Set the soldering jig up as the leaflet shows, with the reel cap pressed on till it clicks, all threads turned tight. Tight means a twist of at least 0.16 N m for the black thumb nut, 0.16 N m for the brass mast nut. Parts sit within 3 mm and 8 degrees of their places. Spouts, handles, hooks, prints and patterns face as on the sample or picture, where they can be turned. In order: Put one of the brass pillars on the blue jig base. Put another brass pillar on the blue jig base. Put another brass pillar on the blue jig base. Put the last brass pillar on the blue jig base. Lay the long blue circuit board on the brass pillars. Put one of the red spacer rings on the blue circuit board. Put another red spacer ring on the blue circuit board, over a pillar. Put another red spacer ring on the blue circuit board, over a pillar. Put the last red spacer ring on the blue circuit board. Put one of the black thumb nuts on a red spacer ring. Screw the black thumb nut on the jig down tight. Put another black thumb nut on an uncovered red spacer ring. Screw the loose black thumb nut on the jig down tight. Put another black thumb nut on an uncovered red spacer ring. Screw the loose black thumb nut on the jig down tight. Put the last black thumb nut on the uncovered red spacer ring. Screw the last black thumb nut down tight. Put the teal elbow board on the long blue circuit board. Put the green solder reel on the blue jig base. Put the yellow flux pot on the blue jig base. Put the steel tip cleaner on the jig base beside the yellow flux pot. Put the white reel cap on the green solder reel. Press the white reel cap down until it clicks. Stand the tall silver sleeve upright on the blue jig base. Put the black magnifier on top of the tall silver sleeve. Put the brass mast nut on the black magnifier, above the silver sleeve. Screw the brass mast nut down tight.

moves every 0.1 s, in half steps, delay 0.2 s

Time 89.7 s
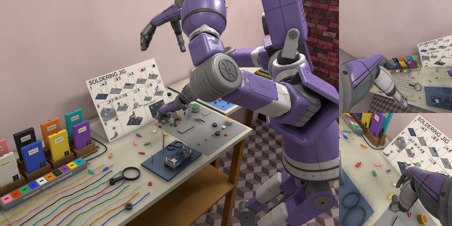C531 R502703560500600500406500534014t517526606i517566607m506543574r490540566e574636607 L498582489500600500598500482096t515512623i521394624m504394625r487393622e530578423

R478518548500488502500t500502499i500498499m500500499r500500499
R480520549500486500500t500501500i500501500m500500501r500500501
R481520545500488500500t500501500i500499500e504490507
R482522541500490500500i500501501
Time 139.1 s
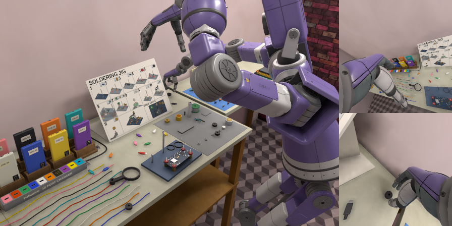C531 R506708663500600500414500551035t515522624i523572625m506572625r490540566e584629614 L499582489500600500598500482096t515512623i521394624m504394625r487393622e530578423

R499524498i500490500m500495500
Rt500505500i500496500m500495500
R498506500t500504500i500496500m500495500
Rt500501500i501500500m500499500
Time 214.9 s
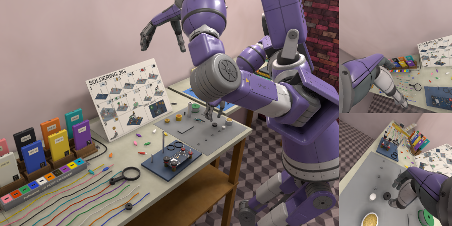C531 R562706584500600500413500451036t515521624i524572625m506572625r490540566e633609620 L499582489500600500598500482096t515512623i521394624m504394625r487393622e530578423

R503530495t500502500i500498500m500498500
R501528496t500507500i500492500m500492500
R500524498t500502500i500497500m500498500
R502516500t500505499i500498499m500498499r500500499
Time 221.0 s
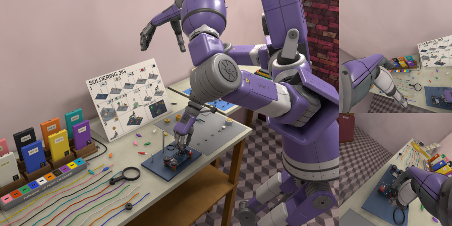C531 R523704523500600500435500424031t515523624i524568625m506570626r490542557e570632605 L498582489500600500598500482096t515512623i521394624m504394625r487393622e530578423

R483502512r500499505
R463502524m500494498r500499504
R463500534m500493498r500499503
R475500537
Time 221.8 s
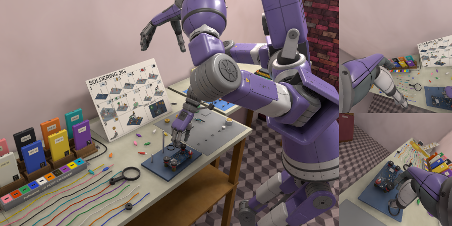C531 R519704529500600500435500424039t515520624i524575626m506571625r490540566e572630608 L499582489500600500598500482096t515512623i521394624m504394625r487393622e530578423

R516500485
R525500490t503503500
R523500481t504504500i500501500
R513500472
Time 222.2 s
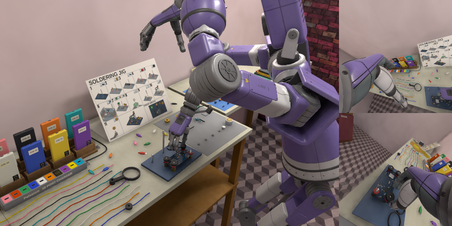C531 R517704522500600500435500424041t512517624i523572626m506573625r490540566e566631603 L498582489500600500598500482096t515512623i521394624m504394625r487393622e530578423

R520500486t504506500
R544500523t502508499
R551500545
R521500534t499500500
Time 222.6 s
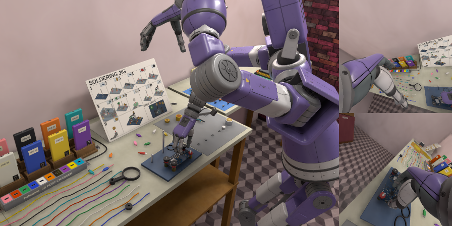C531 R522704519500600500435500424038t516520625i523573626m506573625r490540566e566634602 L498582488500600500598500482096t515512623i521394624m504394625r487393622e530578423

R483500519t498498500
R461502524m499495499
R461502534m499494499
R475500537t500499500m499494498
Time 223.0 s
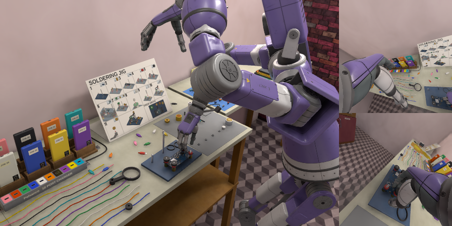C531 R524703525500600500435499424039t516522624i523573626m507578626r490540566e573632607 L499582488500600501598500482096t515512623i521394624m504394625r487393622e530578423

R476500515m500498499e488486497
R465502465i499493499m500501500e456502469
R467500441i500494499
R491500459i500499499
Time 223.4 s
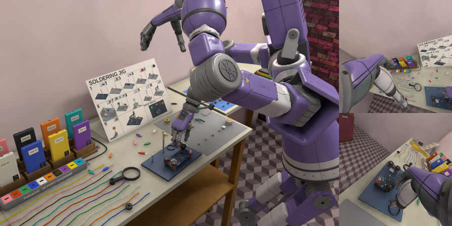C531 R519704529500600500435500424038t515520624i524575626m506572624r490540566e572629608 L499582489500600500598500482096t515512623i521394624m504394625r487393622e530578423

R516500485i500501500
R527500490t502503500
R523500481t504503500
R511498472t505505500
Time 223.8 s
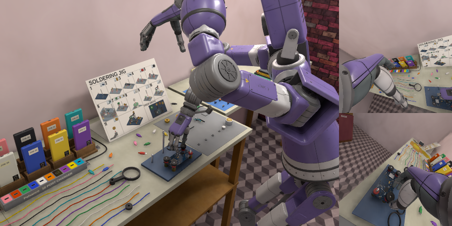C531 R517704522500600500435500424041t512517624i523573625m506573625r490540566e566631603 L498582489500600500598500482096t515512623i521394624m504394625r487393622e530578423

R518498486
R546500523t502508499
R553502546
R521502534t499500500
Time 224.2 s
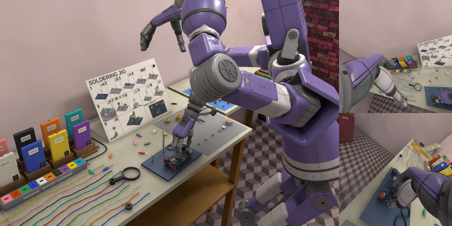C531 R521704519500600500435500424039t517520624i523573625m506573625r490540566e566634602 L498582488500600500598500482096t515512623i521394624m504394625r487393622e530578423

R481500518t498498500
R461500524m499495499
R461502534m499494499e493476504
R475500535m500494499
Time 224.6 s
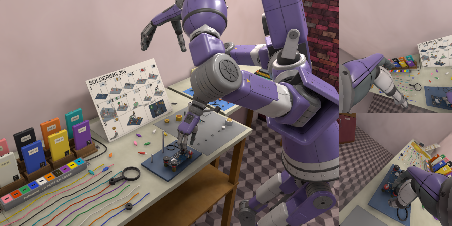C531 R524704525500600500435500424039t516521624i523573625m507578626r490540566e572632607 L499582488500600501598500482096t515512623i521394624m504394625r487393622e530578423

R478502513i500496500m500499500
R467502467i500494499
R461500439i500494499
R474498455i500499500m500501500
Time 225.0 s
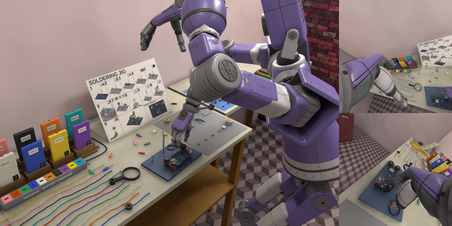C531 R519704529500600500435500424038t515521624i524575626m506572625r490540566e571629608 L499582489500600500598500482096t515512623i521394624m504394625r487393622e530578423

hold
hold
Rt503503500i500501500
R506500499t503503500
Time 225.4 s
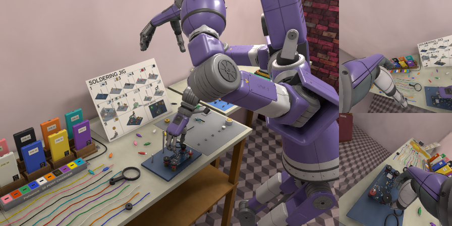C531 R514704522500600500435500424040t513518624i524573625m506573625r490540566e564631602 L499582489500600500598500482096t515512623i521394624m504394625r487393622e530578423

R516500500t504504501
R525500498
R527500490
R523500481t506504500
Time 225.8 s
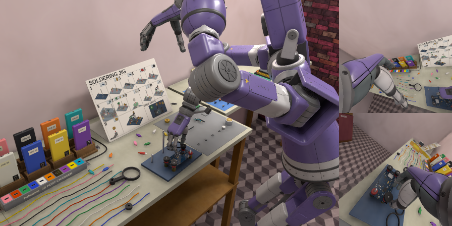C531 R516704522500600500435500424039t512519624i524573625m506573625r490540566e565631603 L498582489500600500598500482096t515512623i521394624m504394625r487393622e530578423

R513500472t506506499
R518500486t505508499
R544500523
R551500545t500504499e548486540
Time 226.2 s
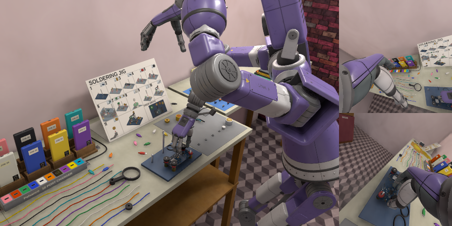C531 R521704518500600500435500424038t518520625i524573625m506573625r490540566e566634602 L498582488500600500598500482096t515512623i521394624m504394625r487393622e530578423

R521500534t497498500
R481500518t496497500
R461502524
R461502534t499498500m499494499
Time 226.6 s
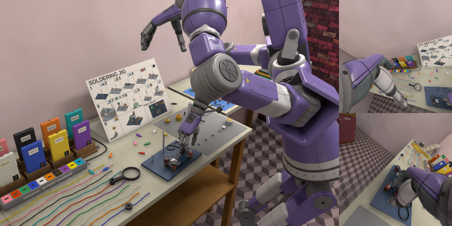C531 R526704524499600499435499424038t517523624i524573625m507578626r490540566e572632607 L499582489500600500598500482096t515512623i521394624m504394625r487393622e530578423

R475500537m499494499
R476500515t500499500i499496500m500498500
R467502467i499493499m500501500
R467502441i499494499
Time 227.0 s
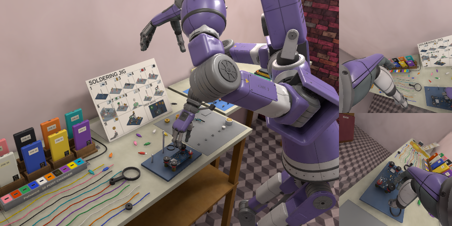C531 R520704530500600500435500424040t515521624i524579626m506572625r490540566e572629608 L498582489500600500598500482096t515512623i521394624m504394625r487393622e530578423

R491500459i500499500
R516498485
R528498488t502503500
R523500481t504503500i500501500
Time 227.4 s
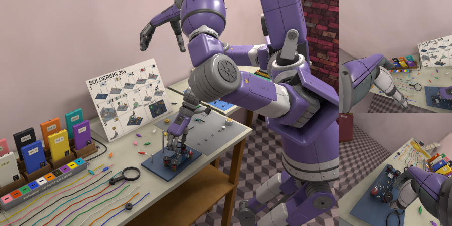C531 R516704522500600500435500424040t512518624i524572625m506573625r490540566e565631603 L498583488500600500598500482096t515512623i521394624m504394625r487393622e530578423

R511500472t504505500
R518500486t504506500
R546500521t502508499e535494527
R551500545
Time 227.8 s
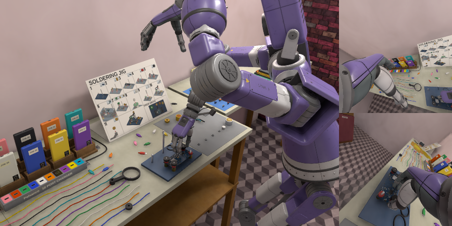C531 R520704518500600500435500424043t516516625i524573625m506573625r490540566e566633602 L499582489500600500598500482096t515512623i521394624m504394625r487393622e530578423

R521500534t499500500
R483502519t498498500
R461502524m500495499
R461502534t499498500m500494499
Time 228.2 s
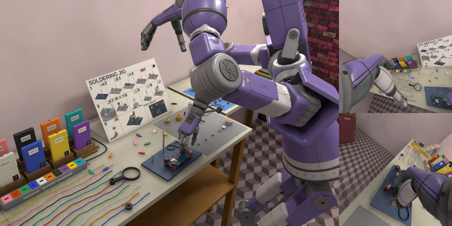C531 R526704524499600499435499424038t517523624i524573625m507578626r490540566e572632607 L499582489500600500598500482096t515512623i521394624m504394625r487393622e530578423

R477500536m500494499
R478500513i499496500m500499500
R467502465i499493499
R467502441i499494499
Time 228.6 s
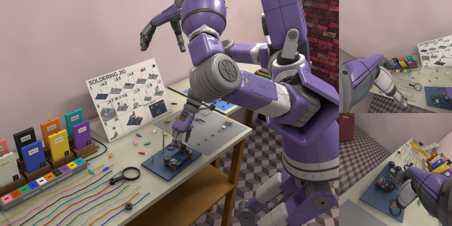C531 R520704530500600500435500424040t515520624i524579626m507572625r490540566e572629608 L498582489500600500598500482096t515512623i521394624m504394625r487393622e530578423

R491500461i500499500m500501500
R516498485
R527498490t502503500
R521500480t504504500i500501500
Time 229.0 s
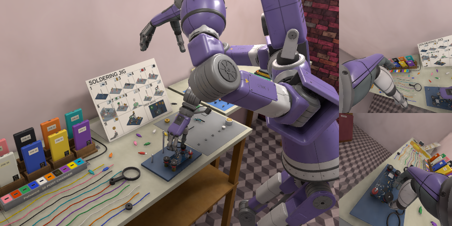C531 R516704522500600500435500424040t512518624i523572625m506573625r490540566e565631602 L498583488500600500598500482096t515512623i521394624m504394625r487393622e530578423

R510500474t504505500e488506489
R520500486t504506500
R546498521t502508500
R551500543
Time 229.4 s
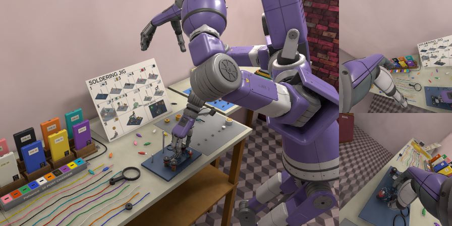C531 R520704519500600500435500424043t516516625i523573625m507573625r490540566e566633602 L499582489500600500598500482096t515512623i521394624m504394625r487393622e530578423

R521500534t499500500
R483500519
R461502524t498498500
R461502534m499495499
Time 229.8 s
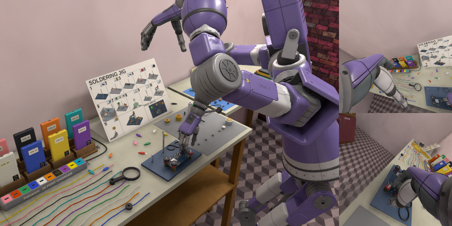C531 R526704524499600500435499424038t516522625i523573625m507577626r490540566e572632607 L499582489500600500598500482096t515512623i521394624m504394625r487393622e530578423

R475500537t499499500m499494499
R490500518i500496500m500498500
R502502476m500500501
R505502452i500492499m500502500e473512477
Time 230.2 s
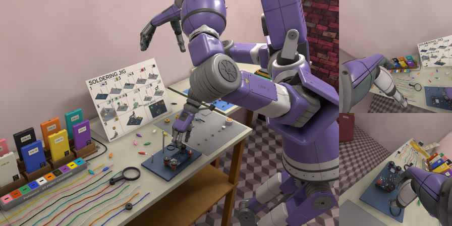C531 R520704530500600500435500424040t515521625i524578626m506572625r490540566e572629608 L498582489500600500598500482096t515512623i521394624m504394625r487393622e530578423

R504500464i500494499m500501500e479508483
R500498490500500500500i500499500
Ri500502500
R500500500
